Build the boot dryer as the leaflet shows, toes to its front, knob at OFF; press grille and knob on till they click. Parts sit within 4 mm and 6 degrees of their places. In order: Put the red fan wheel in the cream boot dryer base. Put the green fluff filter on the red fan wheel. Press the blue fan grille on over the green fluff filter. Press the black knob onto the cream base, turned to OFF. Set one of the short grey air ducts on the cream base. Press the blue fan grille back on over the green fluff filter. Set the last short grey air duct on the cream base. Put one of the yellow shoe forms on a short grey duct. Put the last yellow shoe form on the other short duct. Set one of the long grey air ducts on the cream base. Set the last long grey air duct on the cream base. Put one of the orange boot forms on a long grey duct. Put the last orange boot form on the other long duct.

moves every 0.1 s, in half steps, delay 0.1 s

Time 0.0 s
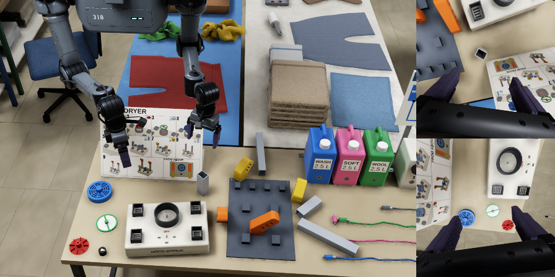C545 R430814541509599495529493405094e376781617 L497823569492599493410496543094e482775660

hold
L501500498
L503498490497506498500
L508492479494516494500
L511488467490524489500
L515482453486534484500
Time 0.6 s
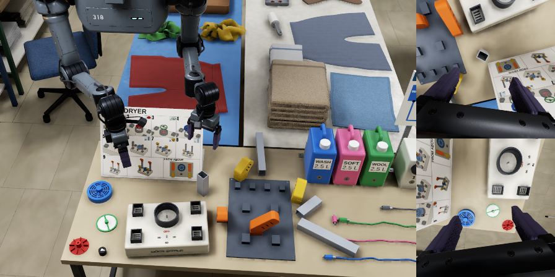C545 R430814541509599495529493405094e376781617 L498822567494599491412499548094e483776659

L518476440484544481500
L520468428480552476500
L519460418477560472500e550510467
L516452409477568465500
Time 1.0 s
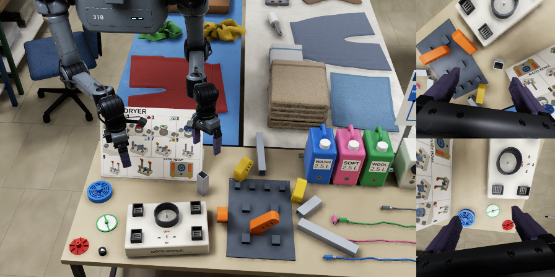C545 R430814541509599495529493405094e376781617 L502817554504598479433518572094e491778654

L514442401474576458500
L508432395474582451500
L499424394475586445500
L495416394475590438500
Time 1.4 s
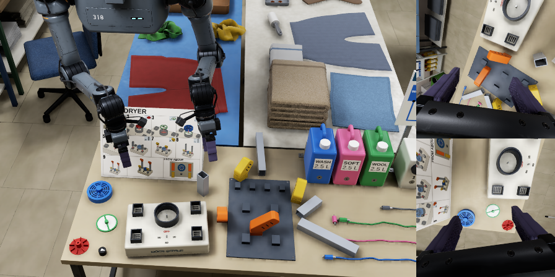C545 R430814541509599495529493405094e376781617 L505804533515588456492546589094e507779644

L482410398474594431500e570484439
L474408404476594424500e571476438
L468408415477594418500e577466435
L465412427478594409500e582454438
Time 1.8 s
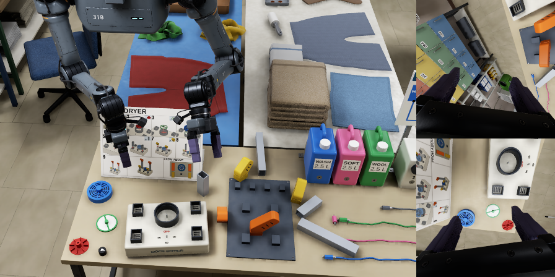C545 R430814541509599495529493405094e376781617 L502785510516569429572541556094e524775629

L459420440480590406500e579446440
L458430453482588402500e579436443
L465442465482586398500e578426449
L473456479484582399500e574418456
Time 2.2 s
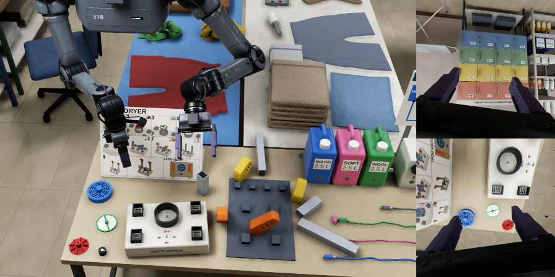C545 R430814541509599495529493405094e376781617 L494767496503550413597477490094e542763615

L484468488487578398500
L498478496489574399500
L514488504492568402500
L529496510494564405500e551400486
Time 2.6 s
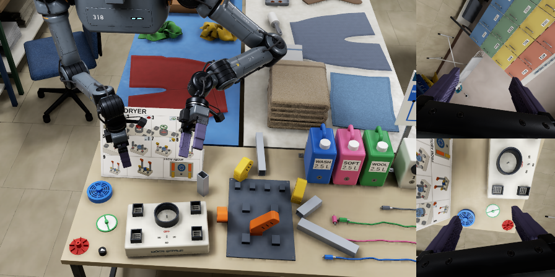C545 R430814541509599495529493405094e376781617 L490759493486545412533418453094e558744607

L542502516499560410500e545398495
L556504520503554415500e535404500
L563504524504550420500e530410509
L570502527506546429500e523416516
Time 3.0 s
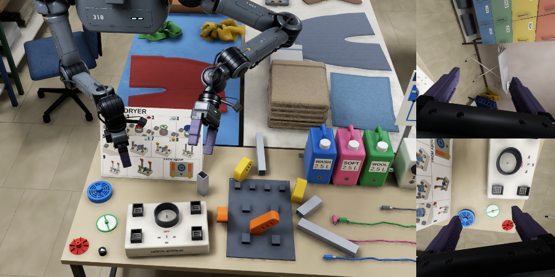C545 R430814541509599495529493405094e376781617 L499759496483556419451424457094e567722605

L574500529509540435500e517422518
L575496531511536443500
L572494532512532449500
L567494532513526456500
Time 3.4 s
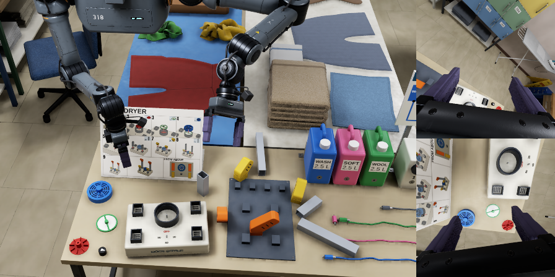C545 R430814541509599495529493405094e376781617 L515759503490568428410462477094e571704610

L559492529512520465500
L553494528510516471500
L543494522509514477500
L532496517508510484500e501486510
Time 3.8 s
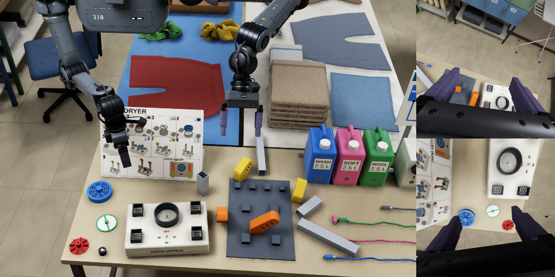C545 R430814541509599495529493405094e376781617 L529757510499576435401491491094e572694615

L522496511505506489500
L510498506
hold
hold
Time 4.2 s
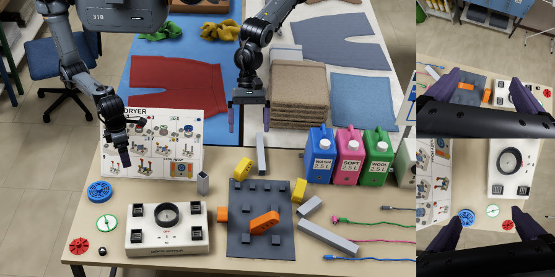C545 R430814541509599495529493405094e376781617 L534757512502579438400500496094e572691617

hold
B500500503
B499498512
B499496526
B498495541
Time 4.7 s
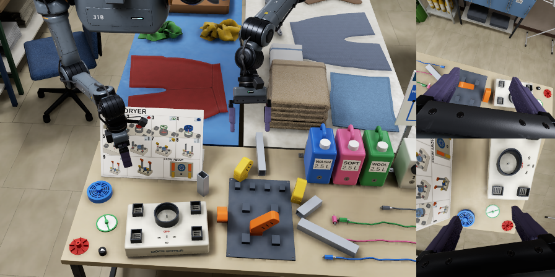C545 R431814541509599495530493405094e376781616 L535757514503579438400500495094e572691619

B498493553
B497492562
B497491568
B497490571
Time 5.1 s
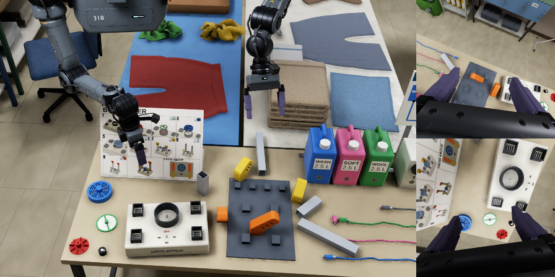C545 R443814544510599497545493411094e377781610 L550757533513579440402500479094e571691643

B497490571
B497491567
B497492560
B498494551
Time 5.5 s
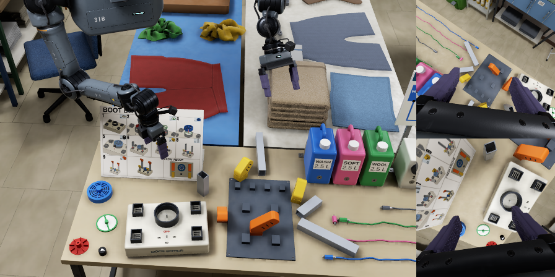C545 R458814551510599499563493423094e380781601 L565757564525579444409500459094e562691675

B498495539
B499497525
B500499511
hold
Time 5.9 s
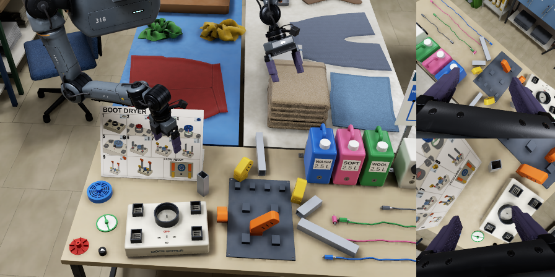C545 R467814557510599500572493431094e383781596 L571757583532579447415500448094e554691693

hold
hold
hold
hold
R500508500e500508500 L500508500e500508500
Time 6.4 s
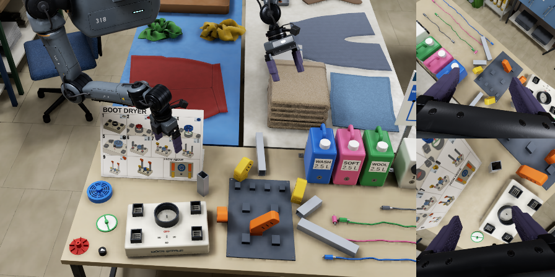C545 R467814557510599500572493431094e383781596 L572757583532579448415500448094e554691693

R500522500e500522500 L500522500e500522500
R500536500e500536500 L500538500e500536500
R500546500e499542502 L500548500e500542500
R500552500e499542502 L500552500e500542500
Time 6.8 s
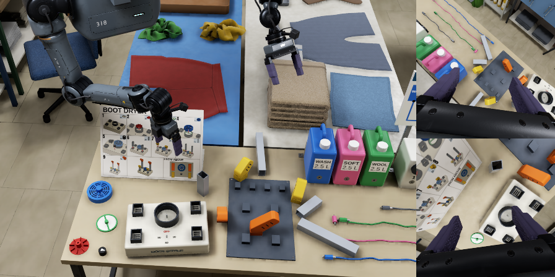C545 R467819557510599500572493431094e383786596 L572762583532579448415500448094e554695693

R500548500e497540501 L499548502e500540500
R500540500e500540500 L500538500e500540500
R500538500e500540500 L500538500e500540500
R500538500e500540500 L500540500e500540500
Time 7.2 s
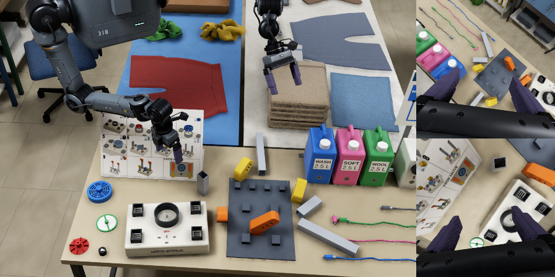C545 R467830557510599500572493431094e383795597 L571772583532579447415500448094e554704693

R500538500e500540500 L500536500e500540500
R500528500e501540498 L500528500e499538502
R500514500e502526497 L500514500e499524502
hold
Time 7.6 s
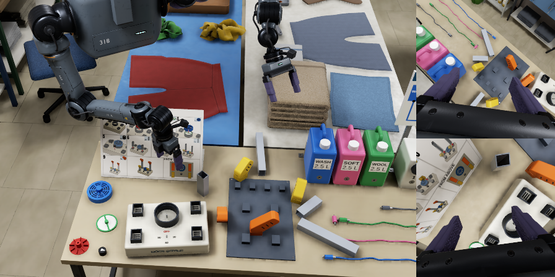C545 R467837557510599500572493431094e383804596 L571780583532579447415500448094e554713693

hold
hold
hold
R500500500
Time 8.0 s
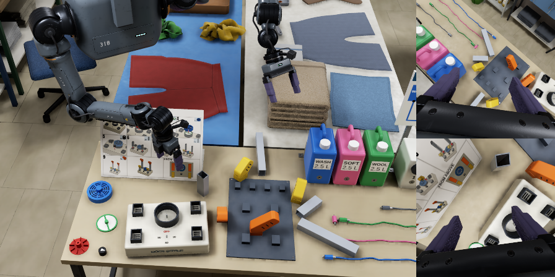C545 R467838557510599500572493431094e383805596 L571780583532579448415500448094e554714693

R499500497500498500500
R497502493497494501500
R493504489493488500500
R489506479490482501500
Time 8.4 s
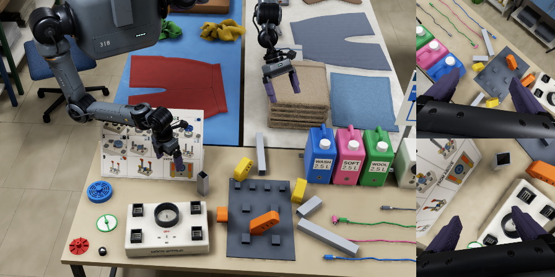C545 R467838556510599499575492434094e383805596 L572780583532579448415500448094e554714693

R484508472487474502500
R481508465483468501500
R478508459479460504500
R475508452477454507500e461500464
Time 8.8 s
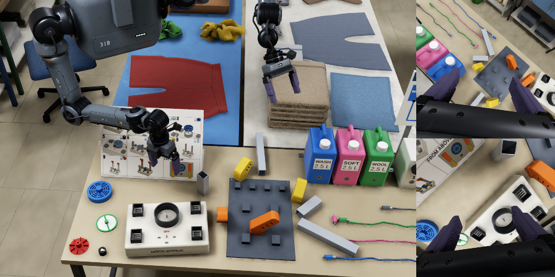C545 R463840549510599490587486453094e378805593 L571780583532579448415500448094e554714693

R471508447474448508500e454498460
R467506443472442511500e450496463
R464506440470436515500e448492462
R461502437470432519500e443488458
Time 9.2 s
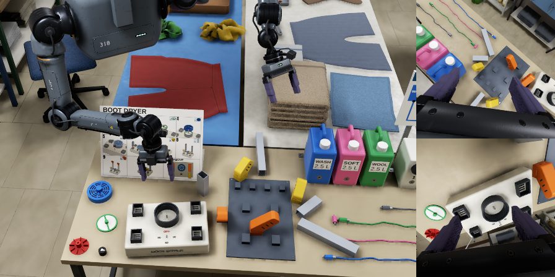C545 R457841537510596474599488496094e369805585 L571780583532579448415500448094e554714693

R459500437469428523500
R457498436467424527500
R454496437468422530500
R453492439468420534500e433472459
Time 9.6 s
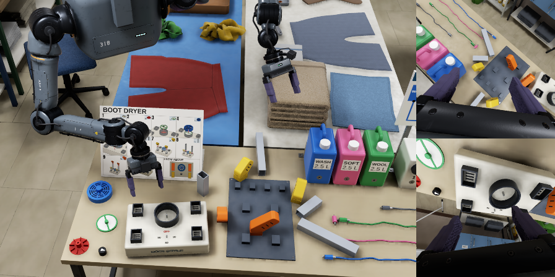C545 R447841523513589457585512551094e356801575 L571780583532579448415500448094e554714693

R451492442469418540500e434468462
R450490448468418544500e435462460
R448486447467418546500e433456459
R446490453471418548500e435452465
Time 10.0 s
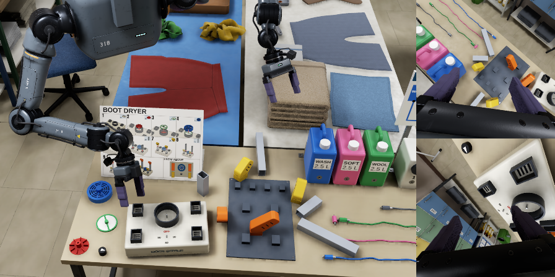C545 R437839510517582445531548582094e342794565 L571780583532579447415500448094e554714693

R443488458472422551500e437448469
R443488463473424552500e438446471
R443488467476426551500e443444475
R442486469476428551500e444444480
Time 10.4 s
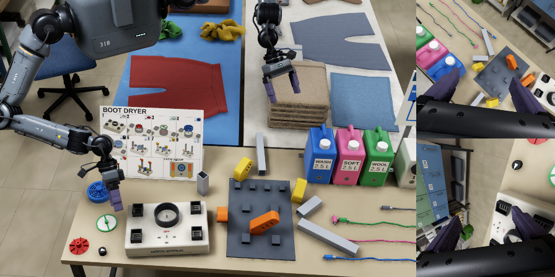C545 R424836501522577440461563567094e328782558 L571780583532579448415500448094e554714693

R442490476479432550500e448444485
R443490482483436548500e454444486
R444488485484440546500e457444490
R443490486485446544500e462446493
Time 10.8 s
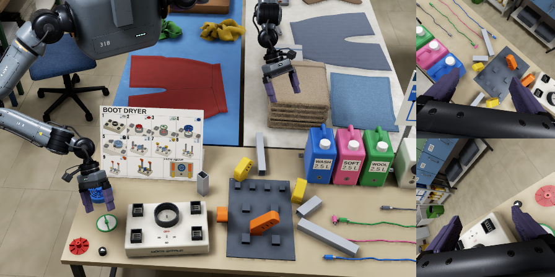C545 R411834496524576439415547524094e316770554 L572780583532579447415500448094e554714693

R448492489488450539500e465450495
R453492492490456536500
R455492496490462531500
R461492495493466526500
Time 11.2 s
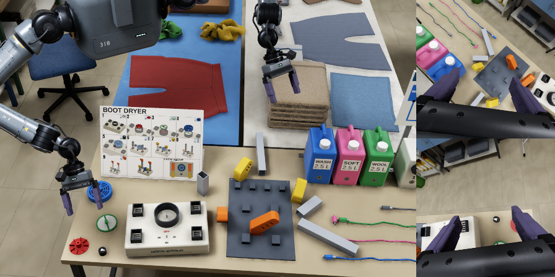C545 R400832494524577441403520487094e309759553 L571780583532579448415500448094e554714693

R467494496495472523500
R473494498496478518500
R481496500496484514500
R488498500499490509500
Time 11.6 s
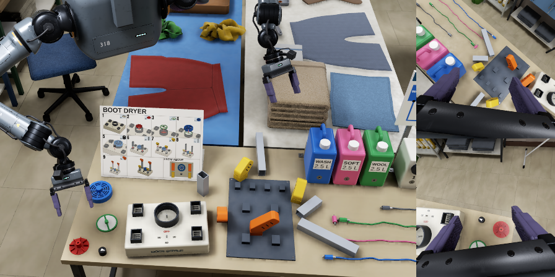C545 R393830493523578442406503467094e305751553 L571780583532579448415500448094e554714693

R493500500500494504500
hold
hold
hold
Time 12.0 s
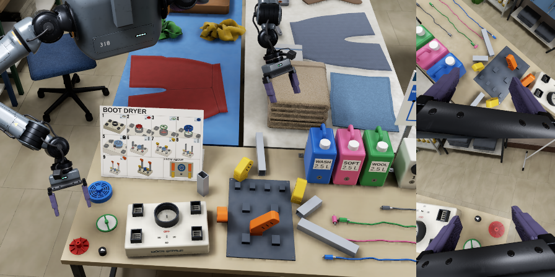C545 R392830493523579443407500463094e304750553 L571780583532579448415500448094e554714693

R495528504500502500460
R490560508498504499460
R487580513498506499460
R483590516498506499500
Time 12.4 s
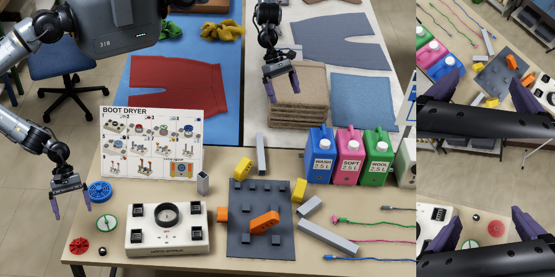C545 R390839494522578442406500465090e304752554 L571780583532579448415500448094e554714693

R482594517498506499467
R481594516498506499500
R484592514497504498500
R486584512497504498500
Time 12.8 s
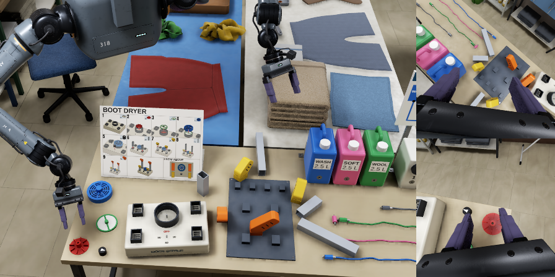C545 R387859497520578440405500469050e307762557 L571780583532579448415500447094e554714693

R488568512498504499500
R494548506
R496526502
hold
